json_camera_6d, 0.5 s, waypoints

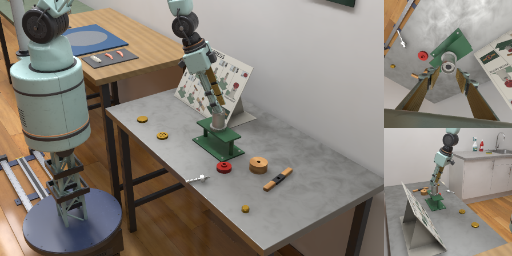R 104 -97 1822, 38 85 37, 25 -48 84, 57. Camera 1030, -1 -87 -50
{"arm": {"position": [0.104, -0.097, 1.822], "rotation": [-0.891, 0.225, 0.395, 0.250, -0.484, 0.839], "gripper": 0.057}}

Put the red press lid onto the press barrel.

{"arm": {"position": [0.106, -0.104, 1.781], "rotation": [-0.920, 0.195, 0.340, 0.220, -0.462, 0.859], "gripper": 0.065}}
